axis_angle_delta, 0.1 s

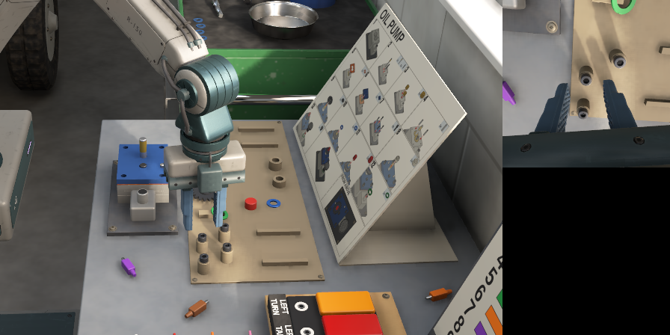R 500 -345 61, 0 0 -100, 99 16 0, 35. Base. Camera 431 -1311 766, 12 84 -53, 99 -11 5

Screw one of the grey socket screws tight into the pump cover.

position: 0.0 0.0 -0.2; rotation: -0.66 -0.43 -0.61 0.3
base: 0.0 0.0 0.0
